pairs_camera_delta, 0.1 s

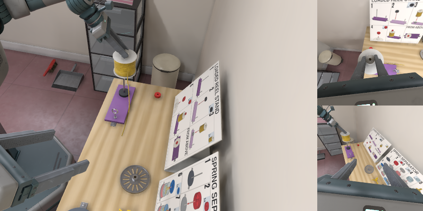R -194 93 499, 46 -5 89, 77 52 -37, 100. L -142 -225 1017, 53 54 66, 9 74 -67, 32. Base. Camera 1668, 10 -68 -73

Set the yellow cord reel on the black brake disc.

R: position x=+0 y=+0 z=+0 | L: position x=-5 y=+0 z=+6 rotation rx=+0.1 ry=-0.4 rz=-0.3 grip=-10 | base forward=+0 left=+0 turn_left=+0.0
